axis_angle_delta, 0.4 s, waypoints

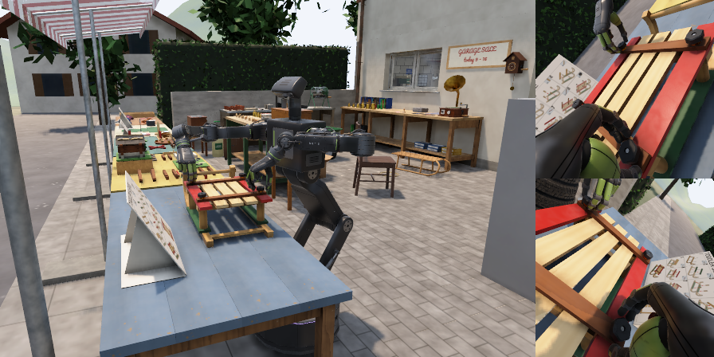R 583 -55 178, 1 0 -100, 23 97 1, 39, tips 15 20 124, 24 74 126, 6 74 125, -10 40 65, -22 39 59. L 419 251 178, 0 -1 -100, -71 70 0, 39, tips 15 -19 124, 23 -74 125, 6 -74 126, -10 -41 64, -21 -39 60. Base. Camera 1257 1432 592, -58 -78 -25, -80 60 0

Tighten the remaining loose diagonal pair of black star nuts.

right position: 0.0 0.1 0.0; rotation: -0.05 0.01 1.00 11.7; thumb: 0.0 -0.1 0.0; index: 0.0 0.0 0.0; middle: 0.0 0.0 0.0; ring: 0.0 0.0 0.1; little: 0.0 0.0 0.1
left position: 0.0 -0.1 0.0; rotation: -0.01 0.02 1.00 39.7; gripper: 4.0; thumb: 0.0 0.1 0.0; index: 0.0 0.0 0.0; middle: 0.0 0.0 0.0; ring: 0.0 0.0 0.1; little: 0.0 0.0 0.0
base: 0.0 0.0 0.0
